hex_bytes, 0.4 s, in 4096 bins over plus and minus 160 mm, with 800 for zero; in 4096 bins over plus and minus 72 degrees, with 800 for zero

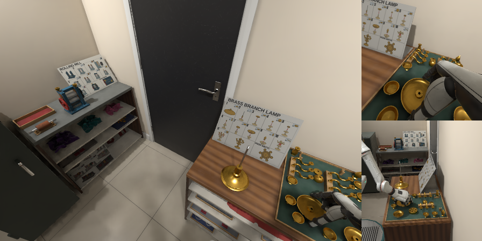R 614 784 272, -30 93 22, 57 0 82, 90, tips 21 -11 177, 21 139 179, 9 62 105, -14 58 94, -31 56 85. Base. Camera 1591, 0 66 75, 100 0 0

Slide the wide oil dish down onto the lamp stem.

80180280E80080080064B7FF82C7FB8027D2804800800800800800800800800800800800800
